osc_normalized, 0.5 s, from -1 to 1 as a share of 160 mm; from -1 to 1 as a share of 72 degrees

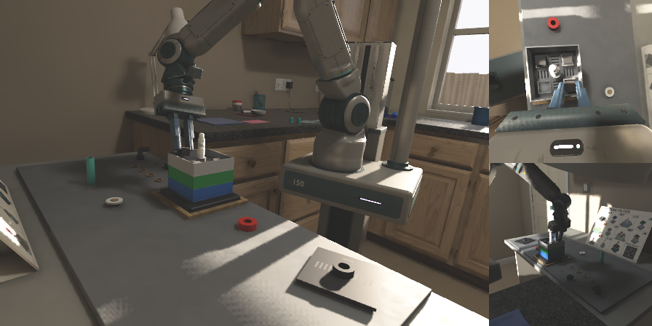R 459 -242 139, 25 38 -89, 95 -26 16, 21. Camera 965 258 295, -81 -53 -26, -56 83 7

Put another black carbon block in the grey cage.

[0.009, -0.003, -0.066, 0.000, 0.000, 0.000, 0.80]
